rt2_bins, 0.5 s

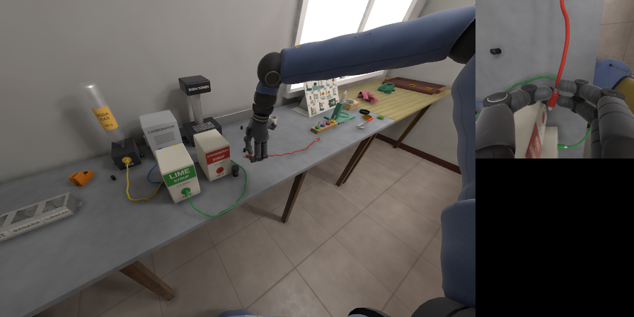R 684 -117 111, 2 12 -99, -95 -32 -5, 7, tips 0 -16 158, 15 14 160, -15 13 161. Base. Head -5 40. Camera 141 -12 566, 76 -6 -65, -8 -100 0

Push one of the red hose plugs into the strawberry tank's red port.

0 63 184 132 132 97 88 255 128 128 128 128 128 128 128 129 128 128 128 128 128 128
